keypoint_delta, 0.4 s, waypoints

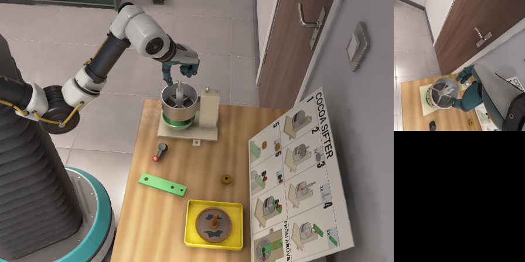R -22 707 731, 0 100 -1, 75 1 67, 46, tips 14 16 124, 24 77 125, 6 77 125, -10 39 63, -22 39 58. Base. Camera 924, 3 79 61, 100 -4 0

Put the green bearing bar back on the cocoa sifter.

R477561366513501487490500518t500499500i500501500m500501500r500501503l500500502 B500500500
